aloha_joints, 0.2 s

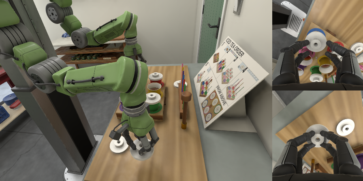R joints 15 -7 44 66 134 129 -32, 485 -308 111, 1 -1 -100, -87 50 -1, 12, tips 19 -14 146, 18 14 146, -18 14 145, -18 -14 145. L joints -10 -38 63 84 55 -141 -85, 377 144 154, 0 0 -100, 87 50 0, 45, tips 18 31 146, 18 -31 146, -18 -31 147, -18 31 146. Torso joints 821. Base. Camera 579 -597 524, -23 80 -55, 97 20 -12
[-0.180, -0.666, 1.104, 1.474, 0.952, -2.461, -1.486, 0.36, 0.018, 0.031, 0.146, 0.018, -0.031, 0.146, -0.018, -0.031, 0.147, -0.018, 0.031, 0.146, 0.264, -0.116, 0.762, 1.159, 2.331, 2.249, -0.552, 0.10, 0.019, -0.014, 0.146, 0.018, 0.014, 0.146, -0.018, 0.014, 0.145, -0.018, -0.014, 0.145, 0.821, 0.000, 0.000, 0.000]

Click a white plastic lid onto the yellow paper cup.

[-0.127, -0.522, 1.143, 1.319, 1.001, -2.524, -1.499, 0.37, 0.018, 0.031, 0.147, 0.018, -0.031, 0.146, -0.018, -0.032, 0.146, -0.018, 0.031, 0.146, 0.177, -0.236, 0.919, 1.220, 2.194, 2.446, -0.603, 0.00, 0.019, -0.008, 0.144, 0.018, 0.005, 0.143, -0.018, 0.005, 0.143, -0.018, -0.005, 0.142, 0.821, 0.000, 0.000, 0.000]
